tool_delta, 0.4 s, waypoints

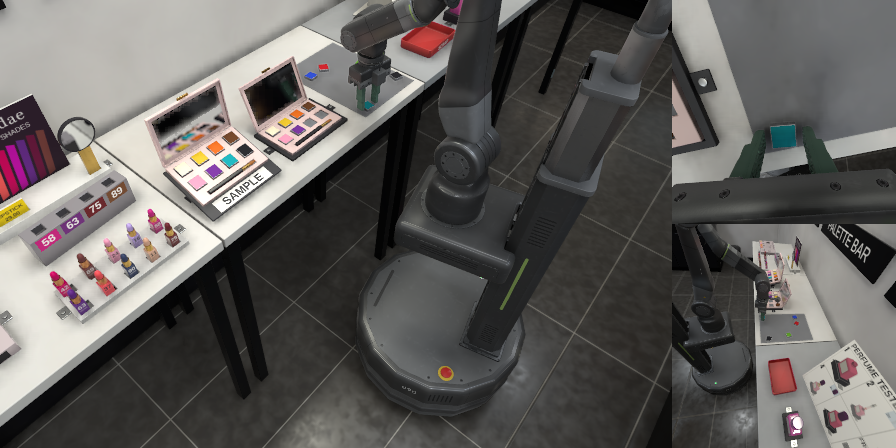R 97 826 1132, 0 100 0, 75 0 66, 41. Camera 1708, 1 77 64, 100 -1 0

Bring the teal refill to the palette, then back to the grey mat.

R500499502
